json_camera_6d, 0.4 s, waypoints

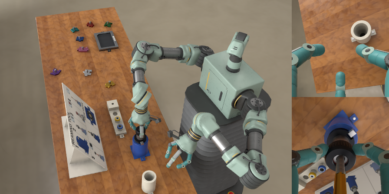R -27 165 1702, -3 69 72, -80 41 -43, 43, tips 0 -29 146, 26 15 146, -25 15 146. L 115 285 1491, -54 77 35, -45 -61 65, 58, tips 0 37 147, 32 -19 147, -32 -18 147. Base. Camera 1510, 3 -70 -71
{"right": {"position": [-0.027, 0.165, 1.702], "rotation": [0.595, 0.590, -0.546, -0.803, 0.412, -0.430], "gripper": 0.043, "thumb": [0.000, -0.029, 0.146], "index": [0.026, 0.015, 0.146], "middle": [-0.025, 0.015, 0.146]}, "left": {"position": [0.115, 0.285, 1.491], "rotation": [-0.713, -0.196, -0.673, -0.449, -0.610, 0.653], "gripper": 0.058, "thumb": [0.000, 0.037, 0.147], "index": [0.032, -0.019, 0.147], "middle": [-0.032, -0.018, 0.147]}, "base": [0.000, 0.000, 0.000]}

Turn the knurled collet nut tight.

{"right": {"position": [-0.026, 0.165, 1.701], "rotation": [-0.069, 0.716, -0.695, -0.997, -0.067, 0.030], "gripper": 0.028, "thumb": [0.000, -0.005, 0.135], "index": [-0.005, -0.004, 0.128], "middle": [0.006, -0.003, 0.128]}, "left": {"position": [0.115, 0.285, 1.491], "rotation": [-0.713, -0.196, -0.674, -0.449, -0.610, 0.653], "gripper": 0.058, "thumb": [0.000, 0.037, 0.147], "index": [0.033, -0.018, 0.147], "middle": [-0.032, -0.019, 0.146]}, "base": [0.000, 0.001, 0.000]}
